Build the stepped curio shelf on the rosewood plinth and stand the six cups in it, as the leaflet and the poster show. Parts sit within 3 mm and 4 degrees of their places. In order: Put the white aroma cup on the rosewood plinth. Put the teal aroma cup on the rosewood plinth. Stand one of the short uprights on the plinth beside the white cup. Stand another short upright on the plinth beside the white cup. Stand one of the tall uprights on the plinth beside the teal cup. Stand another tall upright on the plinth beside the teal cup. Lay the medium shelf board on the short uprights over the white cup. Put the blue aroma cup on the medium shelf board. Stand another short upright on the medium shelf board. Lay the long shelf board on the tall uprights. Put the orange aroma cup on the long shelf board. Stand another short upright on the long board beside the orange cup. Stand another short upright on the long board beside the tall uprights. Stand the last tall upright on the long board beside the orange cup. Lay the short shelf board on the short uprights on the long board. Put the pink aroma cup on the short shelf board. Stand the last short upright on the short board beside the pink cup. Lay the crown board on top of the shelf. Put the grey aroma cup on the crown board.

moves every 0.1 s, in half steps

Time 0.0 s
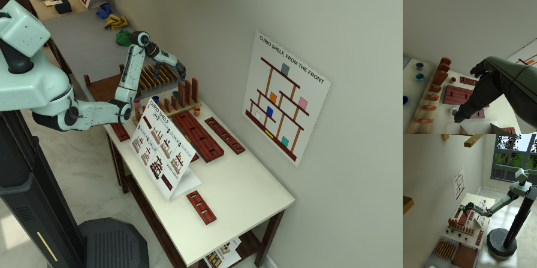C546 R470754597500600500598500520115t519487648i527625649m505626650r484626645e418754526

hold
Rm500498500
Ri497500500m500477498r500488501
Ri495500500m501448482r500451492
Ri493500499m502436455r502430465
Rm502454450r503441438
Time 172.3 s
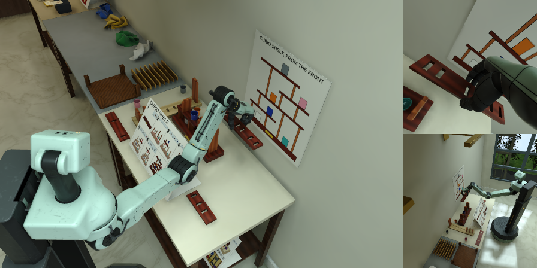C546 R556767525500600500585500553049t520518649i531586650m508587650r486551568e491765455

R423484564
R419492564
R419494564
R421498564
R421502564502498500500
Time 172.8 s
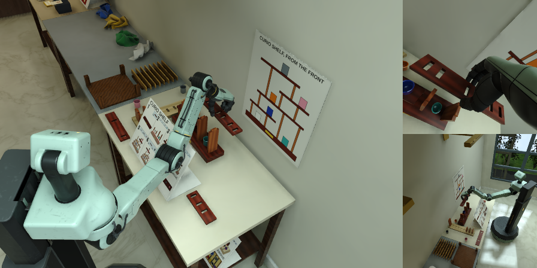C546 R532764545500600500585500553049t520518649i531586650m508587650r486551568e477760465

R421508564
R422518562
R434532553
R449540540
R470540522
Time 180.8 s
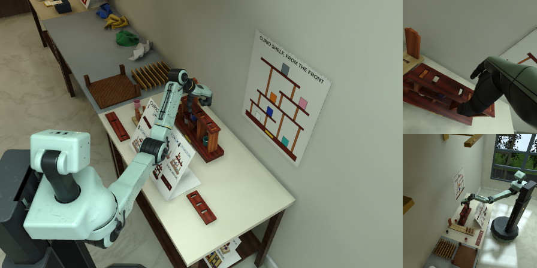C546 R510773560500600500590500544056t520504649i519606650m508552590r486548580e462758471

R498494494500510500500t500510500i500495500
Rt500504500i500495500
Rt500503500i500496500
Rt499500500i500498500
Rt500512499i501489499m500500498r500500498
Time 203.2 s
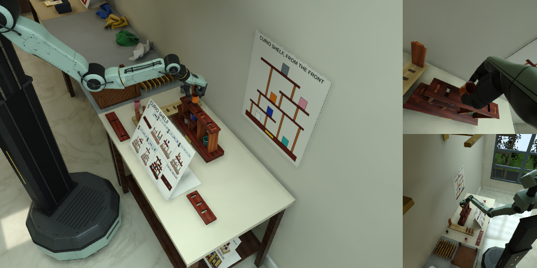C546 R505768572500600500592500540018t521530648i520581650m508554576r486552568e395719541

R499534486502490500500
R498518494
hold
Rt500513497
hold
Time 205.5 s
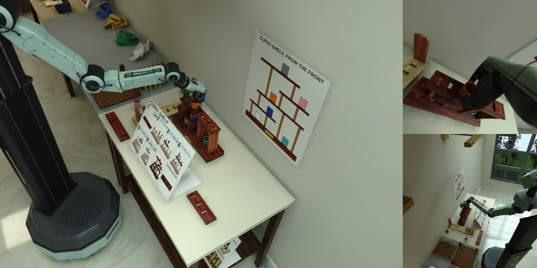C546 R504775571501600499591499542026t520525649i519586650m508554576r486552568e394720540

Rt499489500i500511500m500500507r500499506
Rt499489500i500511500m500500507r500499506
Rt500489500i500510500m500500506r500499506
Rt500491500i500509500m500499505r500498505
Ri500506500m500499505r500498504
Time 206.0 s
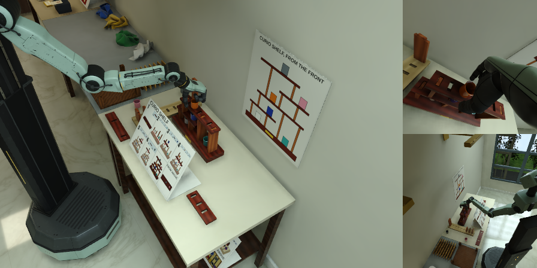C546 R504775571501600499591499542048t519510649i519602650m508553587r487549578e394720540

hold
hold
hold
R498486500
R498464500
R498452500
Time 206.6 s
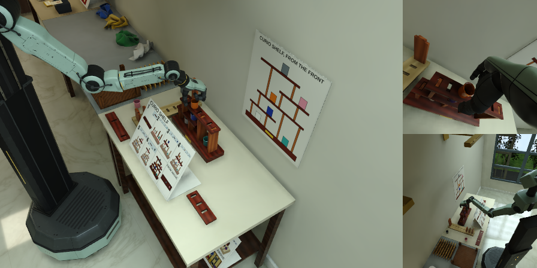C546 R504772571501600499591499542052t519507649i519604650m508553590r487548580e393720540

R494454502500504500500
R484462509500512502500
R469474517500522502500
R459482522500530500500
R449492526500534500500
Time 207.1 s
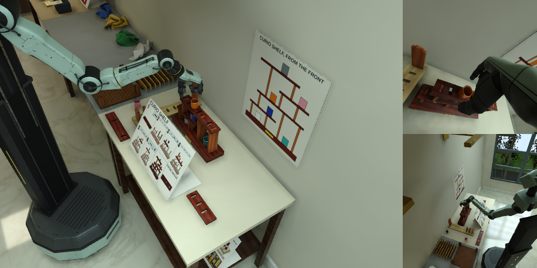C546 R498762574501600500596499528052t519507649i519604650m508553590r487548580e388724542

R445498526500538500500
R447504526500538500500
R449508528500538502500
R447512528500538502500
R445518528500538502500
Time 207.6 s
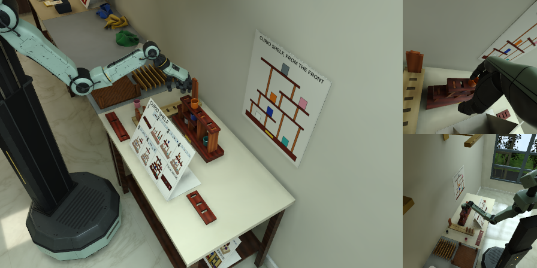C546 R483763581501600500600499492052t519507649i519604650m508553590r487548580e376730548

R445522528498538502500
R447528528498538502500
R447534528500538500500
R447542528500538502500
R447546528500536502500
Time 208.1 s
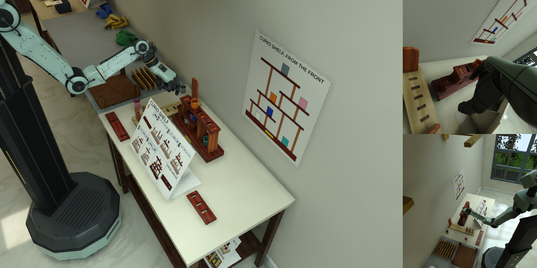C546 R468772589501600500590499456052t519507649i519604650m508553590r487548580e367733553

R447550528500536502500
R447556526498538502500
R447560526500538500500
R447562528500538500500
R449564526500536502500
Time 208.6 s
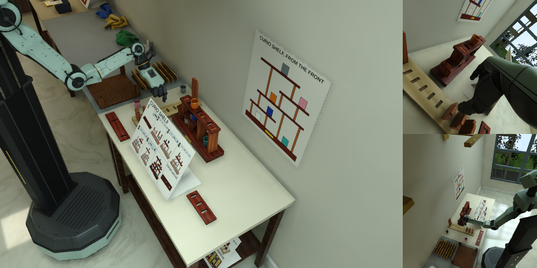C546 R453788596501600500568499427052t519507649i519604650m508553590r487548580e364732559

R455564524500532502500
R463560517500526502500
R478544511502516502500
R490528504
R498512502500502500500
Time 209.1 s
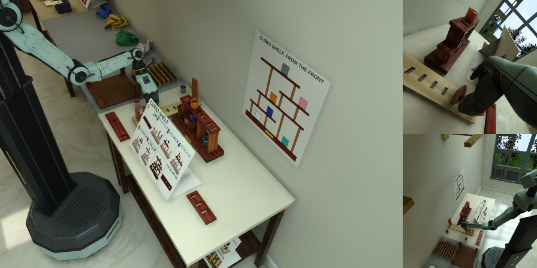C546 R445801601500600500552500415052t519507649i519604650m508553590r487548580e365730565

R500502500500500500500
hold
hold
hold
R500514500t500505500i500498500
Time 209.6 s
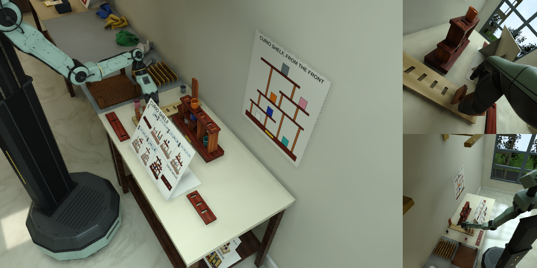C546 R445802601500600500552500415052t519508649i519604650m508553590r487548580e365730565

R502528500500502500500t500508500i500494500
R502536500t500511500i500491500
R500538502t500511500i500489500
R498532500t500510500i500489500
R500520500t500509500i500489500
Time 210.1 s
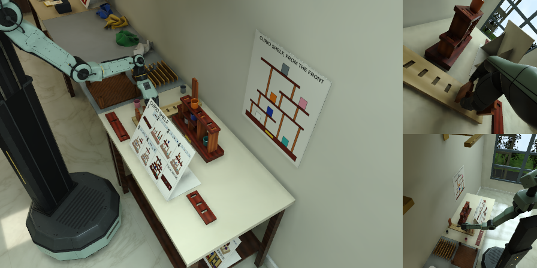C546 R445811601500600500551500414033t519520649i519592650m508553590r487548580e368728567

R500510500t501501500i501497500
Rt501508498i502490498m500500497r500500498
Rt502516497i503482497m500499496r500500496
Rt501520496i502480496
Rt501522496i502479496m500500496r500500496
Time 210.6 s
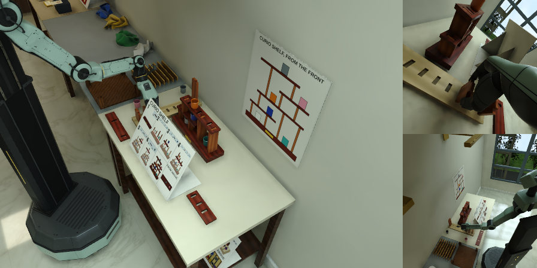C546 R445812601500600500551500414031t520521648i520590650m508552586r487548576e368728568

Rm500500496r500500497
Rm500500496r500500497
Rm500500496r500501497
hold
Rm500500496r500501497
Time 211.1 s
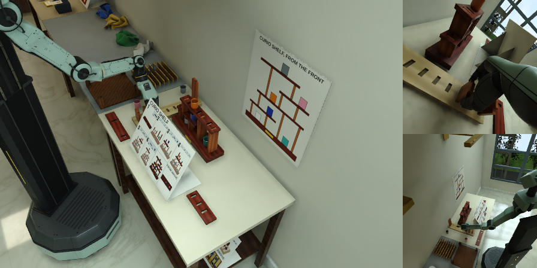C546 R445812601500600500551500414031t519521648i519590650m508552580r487549571e368728567

R500496500
R500476498m500501497r500501497
R502454498
R506432492500494500500
R513420480500488500500m500501499r500502499
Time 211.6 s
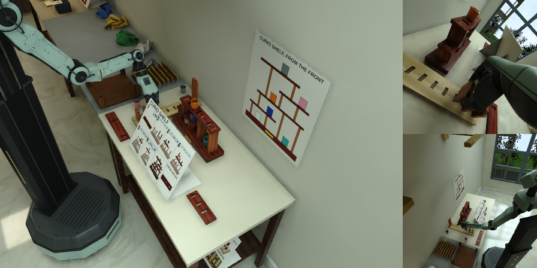C546 R446800600500600500554500416031t519521648i519590650m508553576r486550568e365730565

R521418465500478500500
R532424451500468500500
R536436445500464500500
R538448443498464500500
R538456443498464500500
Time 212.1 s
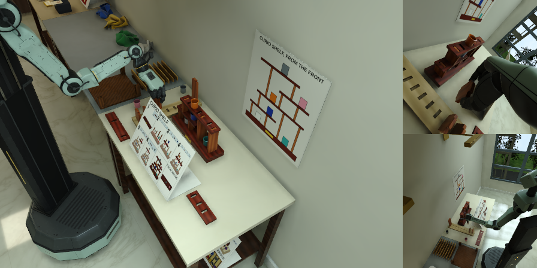C546 R455782586500600500577500436032t519521648i519590650m508554575r486552567e360736553

R538458445500464500500
R538460447500464498500
R540458447500464498500
R542458452500464498500
R544460460500464498500
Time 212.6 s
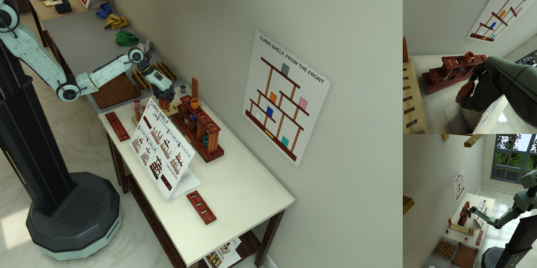C546 R466771572500600500594500467032t519521648i519590650m508554575r486552567e361737544

R547460466498464500500
R551458470500464500500
R557458474500464498500
R559458478500466498500
R561458484500464500500
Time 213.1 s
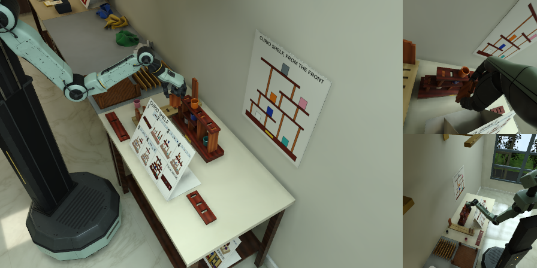C546 R481759565500600500600500501032t519521648i519590650m508554575r486552567e372733541

R562458490500464500500
R564458492502464498500
R564460492502464498500
R564466492500464500500
R564476492500466500500
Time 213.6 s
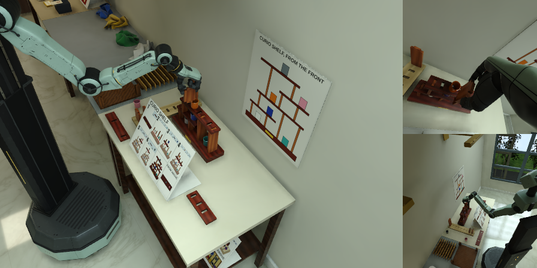C546 R499749563500600499593501536032t519521648i519590650m508554575r486552567e391722538

R558496492502470498500
R548520494502474498500
R534544495500480500500
R520560499500488500500
R508556500500494498500
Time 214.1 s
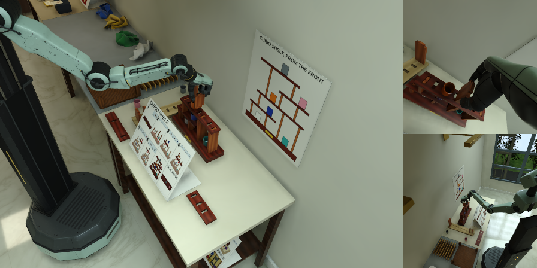C546 R510759561499600500584501554032t519521648i519590650m508554575r486552567e402712535

R502540500
R498522500
hold
hold
hold
hold
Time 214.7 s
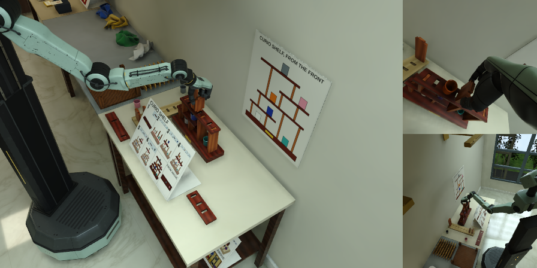C546 R510763562500600500584500554032t519521648i519590650m508554575r486552567e402713535

R500502500
R500506500
R500510498502500500500
R500512498
R500510498
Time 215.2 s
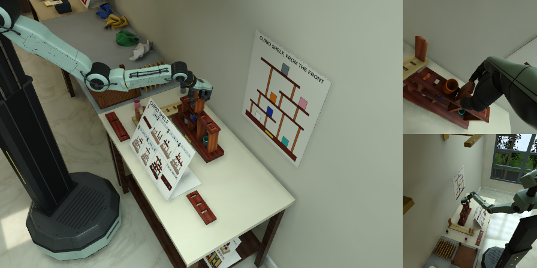C546 R510765561500600501584500554032t519521648i519590650m508554575r486552567e402713534

R500510500
R500512500
R500510500
R500510500
R498508500
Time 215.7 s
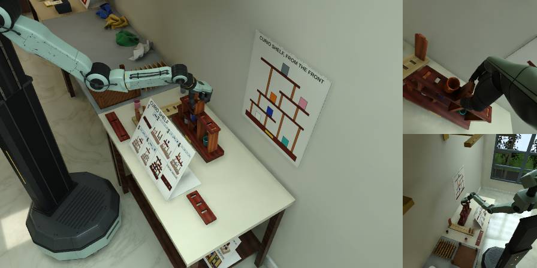C546 R510768561500600501584500554032t519521648i519590650m508554575r486552567e402713534

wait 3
R500500500
hold
hold
Rt501515498i502485498
Rt500504500i500496500
Rt500499500i500501500
hold
Rt500499500
Ri500501500
Rt500497500i500503500
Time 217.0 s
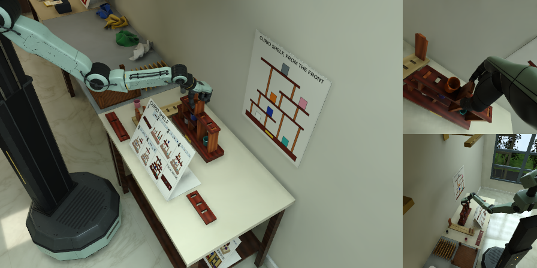C546 R510768561500600501584500554035t519518649i519592650m508554575r486552567e401713534

Rt500493500i500508500m500499505r500498504
Rt500491500i500510500m500499507r500498506
Rt500491500i500509500m500500507r500499506
Rm500500507r500499507
Rt500498500m500500506r500499506
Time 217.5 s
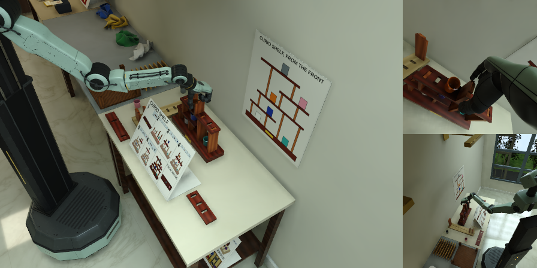C546 R510768561500600501584500554051t519508649i519604650m508553584r487550574e401713534

R500494500m500499505r500498505
R500474500
R498454500500502500500m500500502
R496450502500504500500
R488460506500508500500
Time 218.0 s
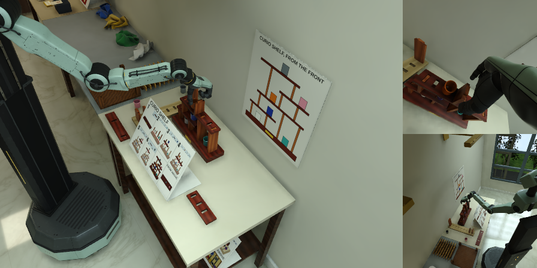C546 R510761561500600501585499553051t519508649i519604650m508553589r487548579e401714535

R471472513500516502500
R457482520500526502500
R445492524500532500500
R439500528500536500500
R437508528498538502500
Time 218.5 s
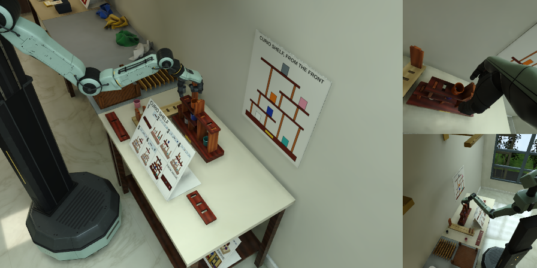C546 R498756567501600501596499529051t519508649i519604650m508553590r487548579e389724539

R439510528498538502500
R439514530500538502500
R437516530500538502500
R437518528498538500500
R437522528498536500500
